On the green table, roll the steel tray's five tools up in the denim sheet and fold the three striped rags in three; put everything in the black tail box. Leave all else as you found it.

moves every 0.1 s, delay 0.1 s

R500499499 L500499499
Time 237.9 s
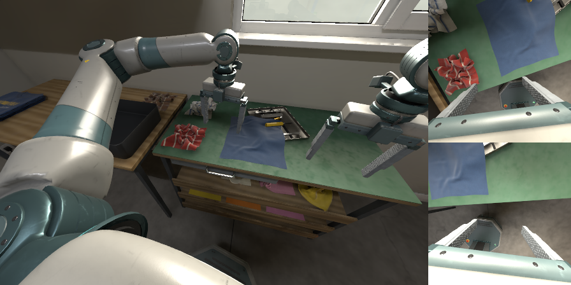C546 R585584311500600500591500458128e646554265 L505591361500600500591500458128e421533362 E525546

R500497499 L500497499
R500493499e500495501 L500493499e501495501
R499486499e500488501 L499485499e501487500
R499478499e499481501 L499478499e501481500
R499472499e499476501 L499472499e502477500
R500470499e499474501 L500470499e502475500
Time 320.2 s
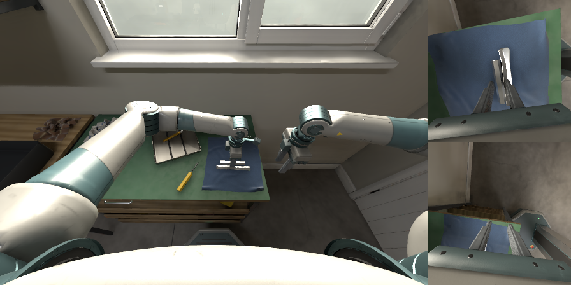C552 R570638326500600500500500400046e647564294 L522666347500600500496500400033e439580338 E500552

L488466495500488500503
L478472491500483500500
L469478488500480500500
L460482484500478500500e461491499
L453485482500477500500
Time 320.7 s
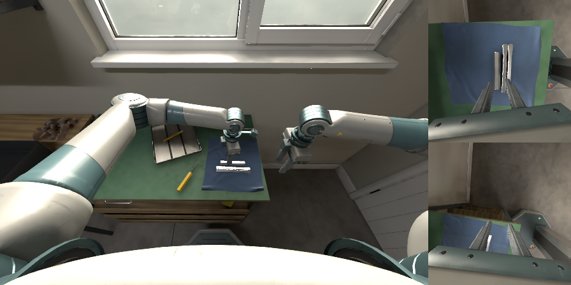C552 R569638326500600500500500400046e647564294 L514654344500600501515501401036e431575339 E500552

L448488479500477500500
L446491478499477500503
L448494479499476500500
L451497480499476500500
L452500480499477500500
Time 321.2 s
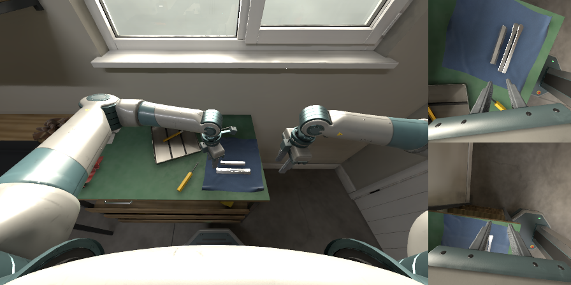C552 R570638326500600500500500400046e648564294 L494650336501600501547501412039e411573337 E500552

L452501480499477500500
L452504480500477500500
L452506479500477501500
L455509481500477501500
L460511483499477500500e463506477
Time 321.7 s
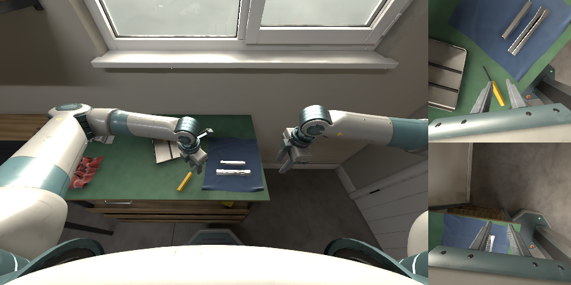C552 R570638327500600500500500400046e648564294 L473652327500600501575501434039e389577327 E500552

L469513488499479500500
L478514492500482500500
L486517495500488500500
L492519497
L496515499
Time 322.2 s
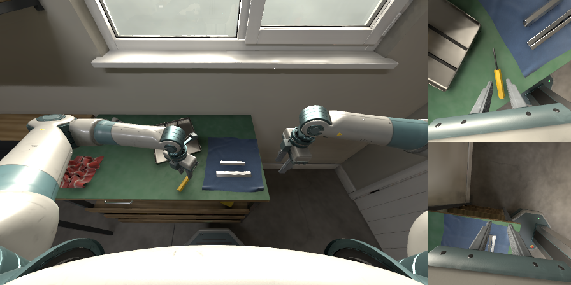C552 R570639327500600500500500400046e648564294 L464659324500600501588500453039e380581320 E500552

hold
L499503499
hold
hold
hold
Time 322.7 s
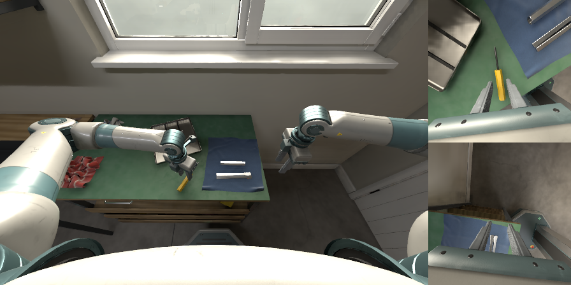C552 R570639327500600500500500400046e648564294 L464661324500600501589500454039e380582319 E500552

hold
hold
hold
hold
hold
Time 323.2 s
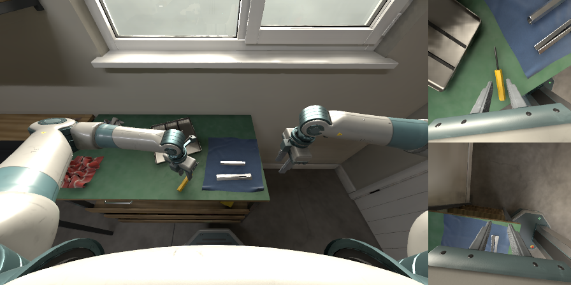C552 R570639327500600500500500400046e648564294 L464661324500600501589500453039e380582319 E500552

hold
hold
hold
hold
hold
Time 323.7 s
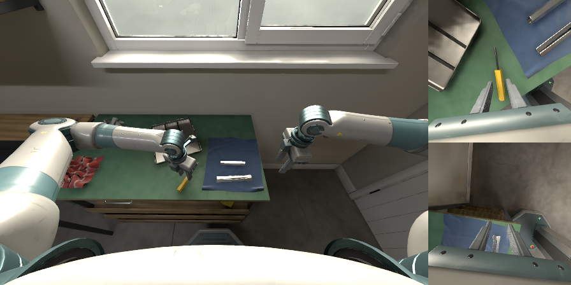C552 R570639327500600500500500400046e648564294 L464661324500600501589500453039e380582319 E500552

hold
hold
hold
hold
hold
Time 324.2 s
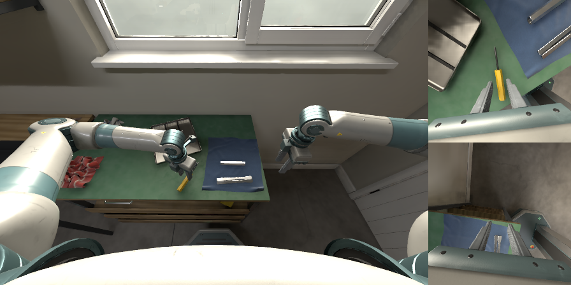C552 R570639327500600500500500400046e648564294 L464661324500600501589500453039e380582319 E500552

hold
hold
hold
hold
hold
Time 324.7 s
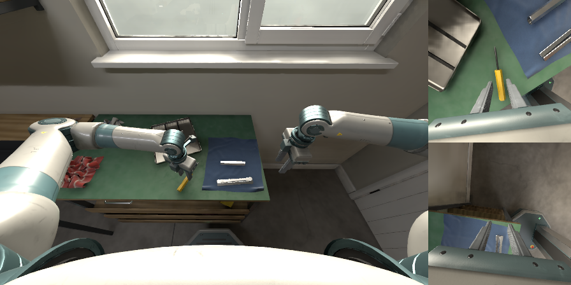C552 R570639327500600500500500400046e648564294 L464661324500600501589500453039e380582319 E500552

hold
hold
hold
hold
hold
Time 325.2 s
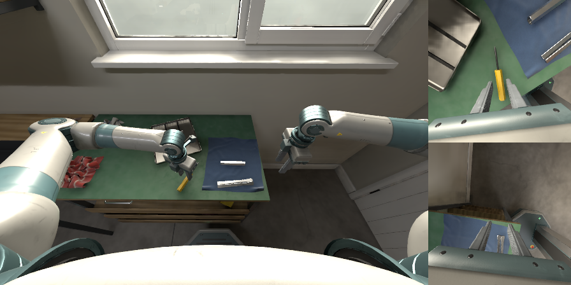C552 R570639327500600500500500400046e648564294 L464661324500600501589500453039e380582319 E500552

hold
hold
hold
hold
hold
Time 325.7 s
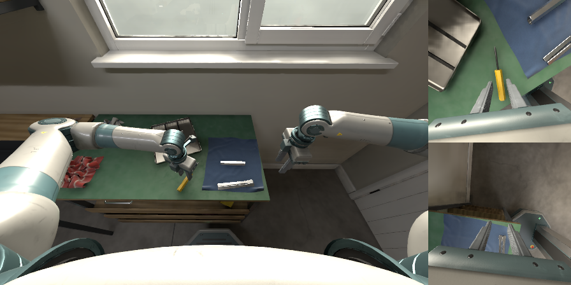C552 R570639327500600500500500400046e648564294 L464661324500600501589500453039e380582319 E500552

hold
hold
hold
hold
hold
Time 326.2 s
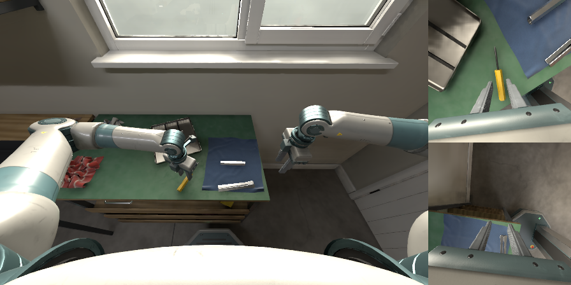C552 R570639327500600500500500400046e648564294 L464661324500600501589500453039e380582319 E500552

hold
hold
hold
hold
hold
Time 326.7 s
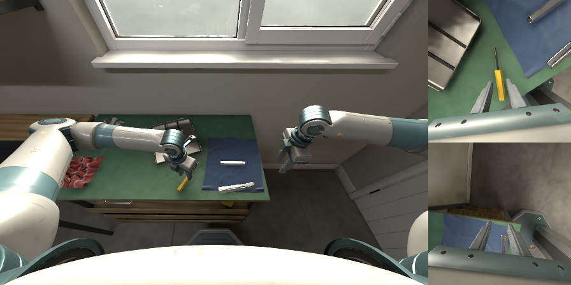C552 R570639327500600500500500400046e648564294 L464661324500600501589500453039e380582319 E500552

hold
hold
hold
hold
hold
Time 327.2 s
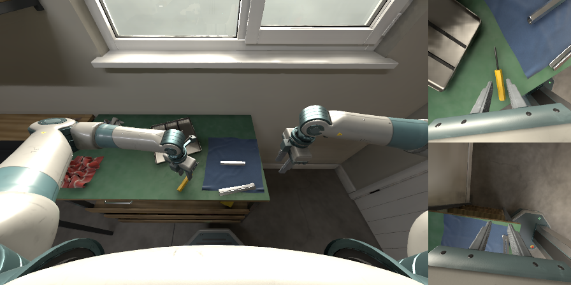C552 R570639327500600500500500400046e648564294 L464661324500600501589500453039e380582319 E500552

hold
hold
L499505498
L498511497
L497515497
L497516497500500500497
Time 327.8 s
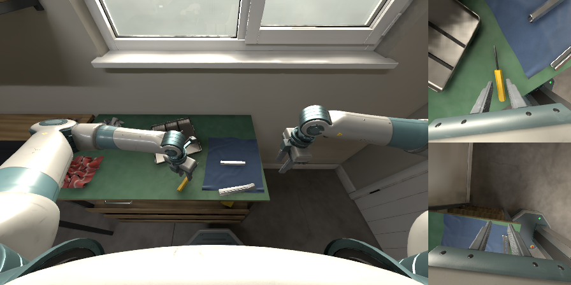C552 R570639327500600500500500400046e648564294 L464663324500600501588500453039e380583319 E500552

L497517497
L498516497
L498511497500500500500
L499506497
hold
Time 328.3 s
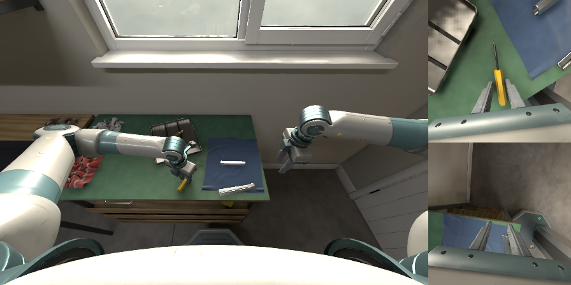C552 R570639327500600500500500400046e648564294 L463669323500600500588500453036e380587317 E500552

hold
hold
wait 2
L500499499500500500495
hold
L499499500500500500495
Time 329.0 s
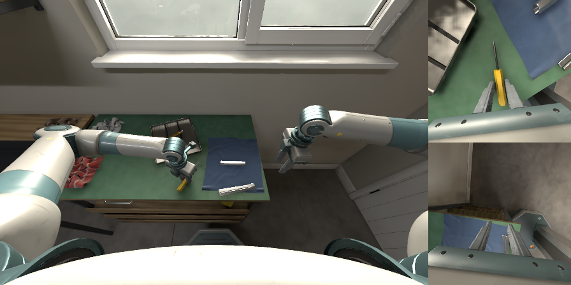C552 R570639327500600500500500400046e648564294 L463670323500600500588500453031e380587317 E500552

hold
L499499500500500500495
hold
L500500499500500500495
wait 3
L501485499
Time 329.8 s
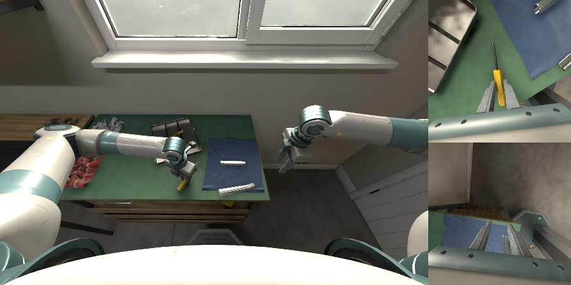C552 R570639327500600500500500400046e648564294 L463670323500600500589500453022e380587317 E500552

L503470500500501500500
L508462502500505500500
L513465503500510500500e512479516
L520473505500515500500e520480520
L526480507500519500500
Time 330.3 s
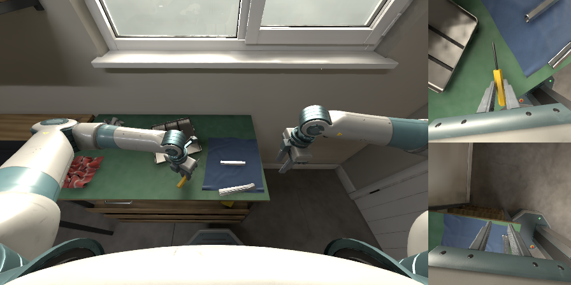C552 R570639327500600500500500400046e648564294 L465660324500600500586500449022e381582320 E500552

L532486508500522500500
L536489509500523500500
L540491510500524500500
L542492511500524500500
L544494510500524500500
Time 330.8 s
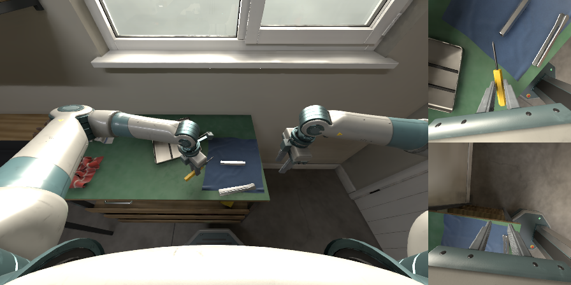C552 R570639327500600500500500400046e648564294 L480654328500600500565500424022e398576331 E500552

L544496510500523499500
L543498508501523499500
L542500507501523499500
L542502507501524499500
L543506507500524500500
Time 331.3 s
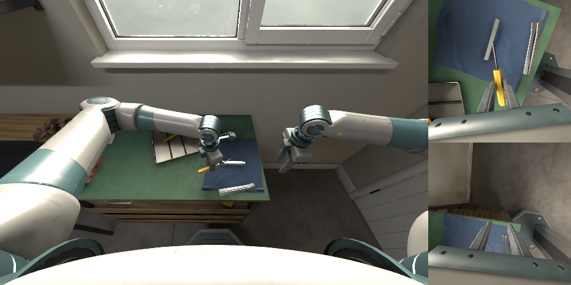C552 R570639326500600500500500400046e647564294 L498653332500600500536500407022e415575337 E500552

L542510507500524500500
L540513506500523499500e542502505
L533516504501520499500
L524517503501517499500
L515520502501511499500
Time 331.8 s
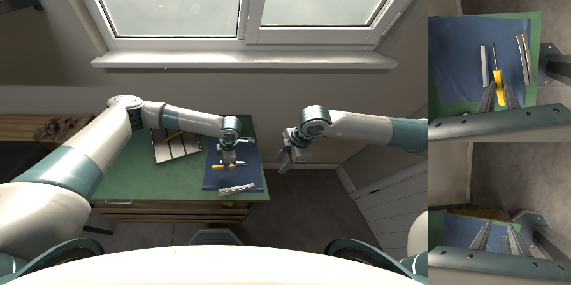C552 R570639326500600500500500400046e647564294 L512657335499600499507499400022e429576339 E500552

L508521501
L504517500
hold
hold
hold
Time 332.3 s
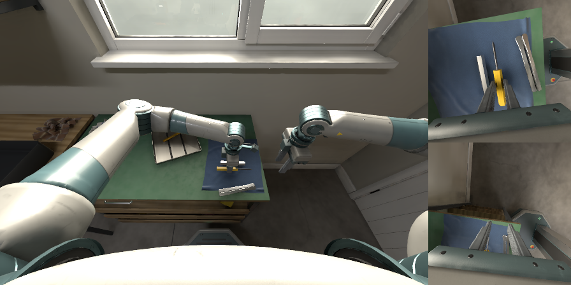C552 R569638326500600500500500400046e647564294 L517665336500600500498500400022e434580338 E500552

hold
L499503499
L499506499
L499509498
L499510498
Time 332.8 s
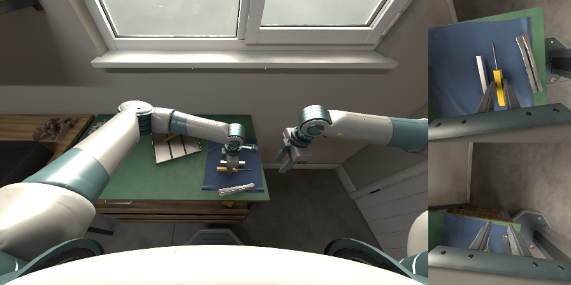C552 R570638326500600500500500400046e647564294 L517666336500600500498500400022e434580338 E500552

hold
hold
hold
hold
L499499500500500500510
L499499500500500500508
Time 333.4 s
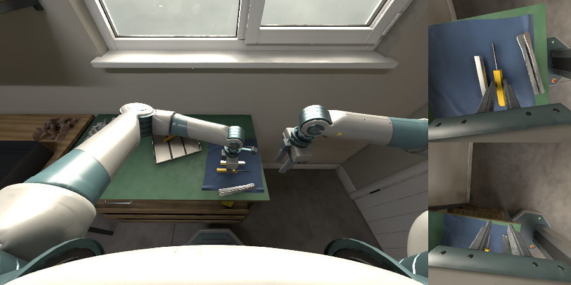C552 R570638326500600500500500400046e647564294 L517669335500600500498500400022e434582337 E500552

hold
L499499499
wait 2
L499488499
L498477499
L496467500500499500500
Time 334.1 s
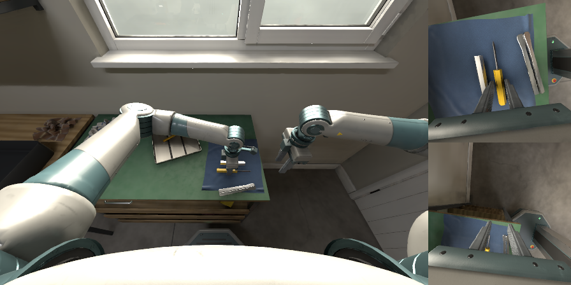C552 R570638326500600500500500400046e647564294 L517667336500600500498500400030e434581338 E500552

L492465502500497500500
L486468507500494500500
L478473513500492500500
L469477521500491500500
L462480527500490500500e466481500
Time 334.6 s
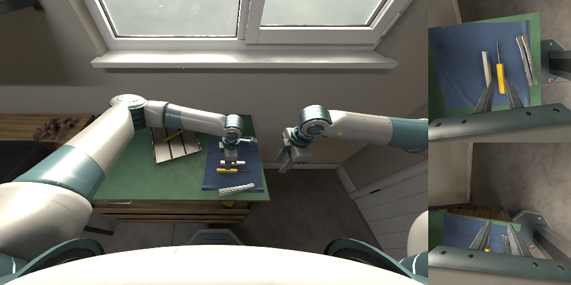C552 R569638326500600500500500400046e647564294 L513656338500600500503500400030e429575339 E500552

L456482533500490500500e462481498
L451483537500490500500e458484495
L447486540500490500500e455488492
L444488541500490501500e458489491
L444491541500490501500e461491490
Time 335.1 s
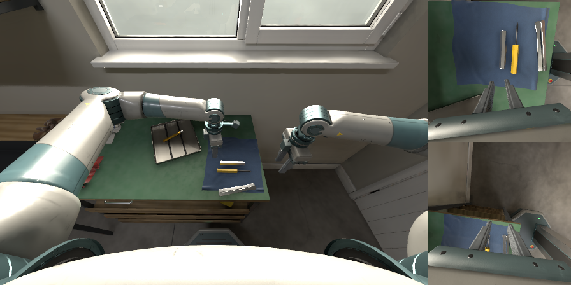C552 R570638326500600500500500400046e647564294 L496649351500600500517500401030e412568338 E500552

L446493540500490501500e463492489
L448496537500489500500e468496489
L449498535500489500500e471497489
L448500534500489500500e471497488
L446502534501490500500
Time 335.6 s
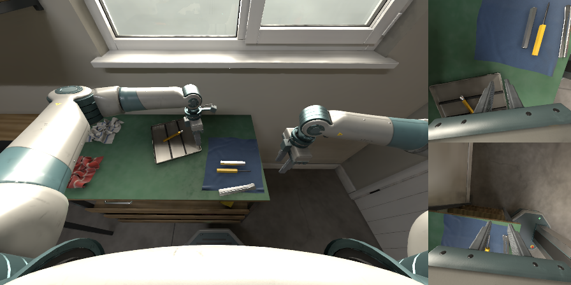C552 R570639326500600500500500400046e648564293 L474646367500600500531500405030e397565333 E500552

L444503535501490500500
L444504535501489500500
L445507533500489501500
L448509531500489501500
L454511528501489501500
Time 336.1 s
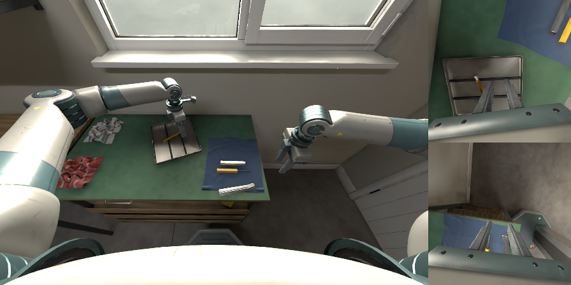C552 R570638326500600500500500400046e648564294 L452648382500600499545499411030e387565328 E500552

L460512524501489500500e494503496
L469514518501491500500e498504498
L478516513501493500500e502508500
L488518508
L493519504
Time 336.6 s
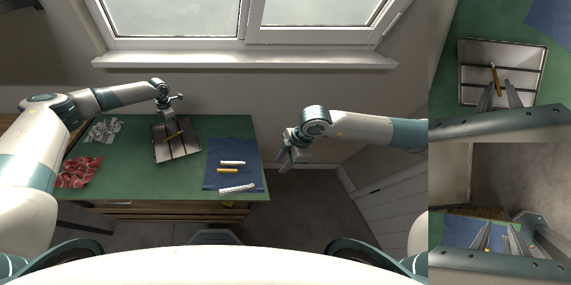C552 R570638326500600500500500400046e648564293 L437653391500600499557499418030e385567326 E500552

L497514502
hold
L499502499
hold
hold
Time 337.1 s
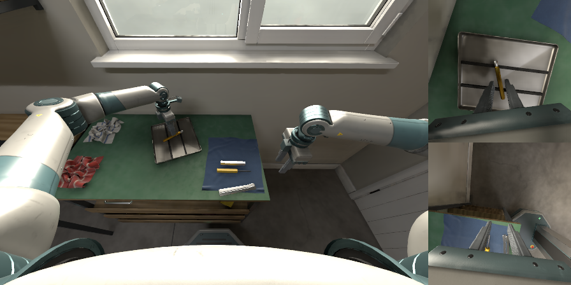C552 R570638326500600500500500400046e648564293 L435659393500600500558500419030e386570326 E500552

hold
R488500495500499500500
R475501491500498500500
R458504486500497500500
R448507483500496499500e464514544
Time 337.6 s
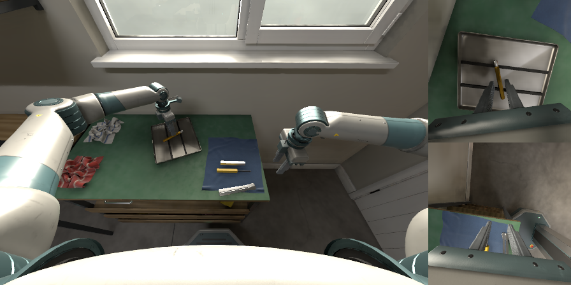C552 R565639325500600500501500400046e646564296 L435659393500600500558500419030e385570326 E500552

R444511482500495499500
R444515482500494500500
R447519482500494500500
R451522482500494501500
R455524483500494501500
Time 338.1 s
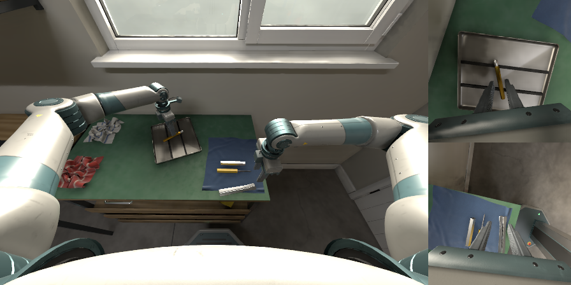C552 R544645318501600500509500400046e630572313 L435659393500600500558500419030e386570326 E500552

R459527485500495501500
R465530488500495500500
R472531490500496500500e470525510
R479528492e479520506
R486523494501498501500
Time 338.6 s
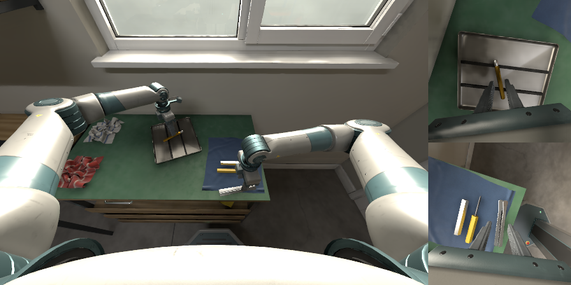C552 R529657313501600500515500401046e613585321 L435659393500600500558500419030e386570326 E500552

R492515496
hold
hold
hold
hold
hold
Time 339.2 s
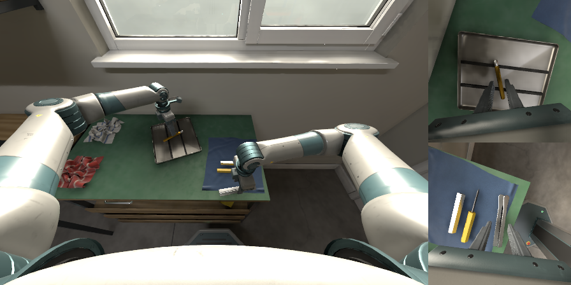C552 R526662312500600500517500401046e610589322 L435659393500600500558500419030e386570326 E500552

hold
hold
R501499500
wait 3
R501505499 L501505499500500500497
R501511498499499500497 L501511498
R501515498 L501515498500499500500
R501517498 L500517498
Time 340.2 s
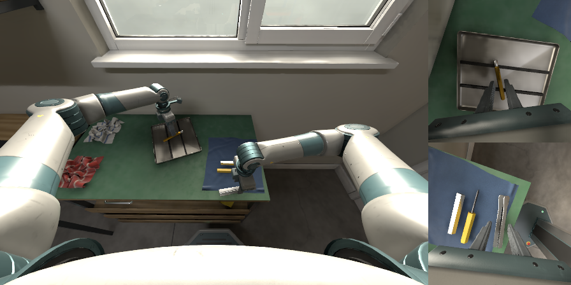C552 R526664312500600500517500401043e610590321 L435661392500600500558500419027e386572326 E500552

R501517498 L500517499
R501516497 L500516498
R501511498 L501511498
hold
hold
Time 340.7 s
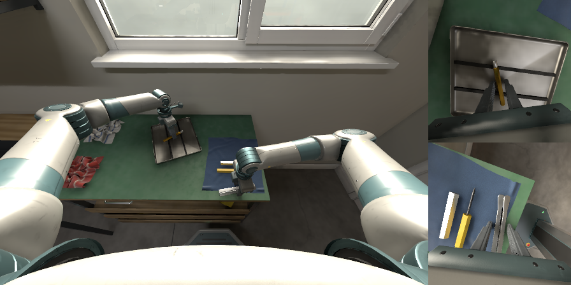C552 R527670311500600499518499402043e610593319 L435668392500600500559500419027e388575326 E500552

hold
L500499499
hold
R500499499500500500497 L500499499500500500497
hold
R500499499500500500497 L500499499500500500497
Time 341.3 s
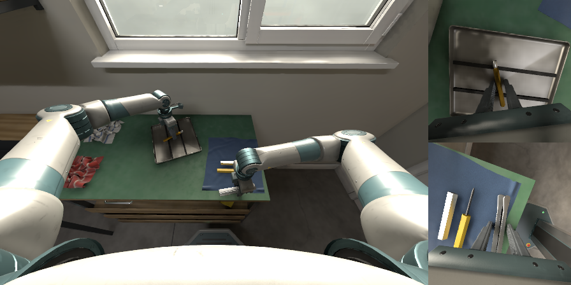C552 R527670311500600499518499402040e610593319 L435668392500600500559500419024e388575326 E500552

hold
R500500499500500500497 L500499499500500500497
hold
R500500499500500500497 L501499499500500500497
hold
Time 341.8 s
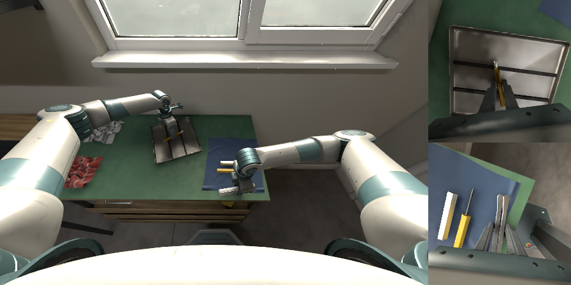C552 R527670311500600499518499402031e610594319 L435668392500600500559500419015e388575326 E500552

R500499499500500500497 L501499499500500500497
hold
R500499499500500500497 L500499499500500500497
hold
R500499499500500500497 L500499499501500500497
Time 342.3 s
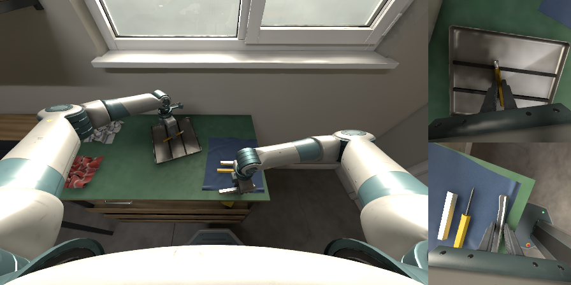C552 R527670311500600499518499402026e610594319 L435668392500600500559500419014e388575326 E500552

hold
R500499499500500500497
hold
R501499499500500500497
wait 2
R500499499
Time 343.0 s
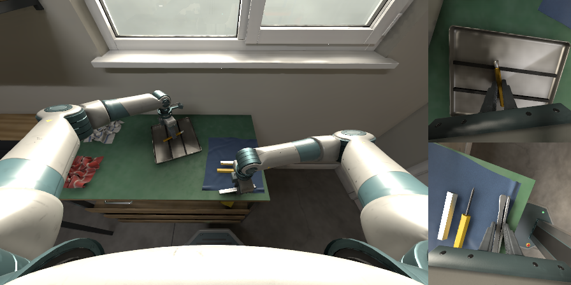C552 R527671311500600499518499402024e610594319 L435668392500600500559500419014e387575326 E500552

hold
hold
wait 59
R500491500 L500490499
R500483500 L501481498
R500475502501501500500 L501470498
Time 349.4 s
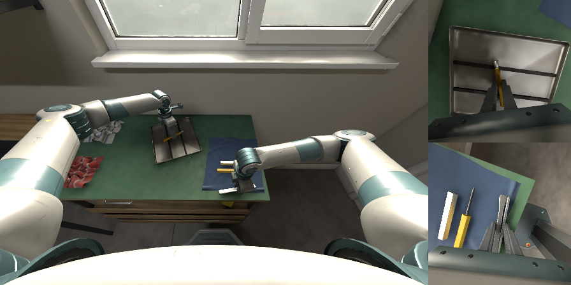C552 R527669311500600499518499402023e610593319 L435667392500600500559500419014e387575326 E500552

R500471504 L503465495500501500500e496480503
R499471515501504500500 L508465490499504500500
R498474526500506500500 L515467484499507500500
R497480538500508500500 L522472479499509500500
R496486544500508500500e497482509 L527477475499509500500
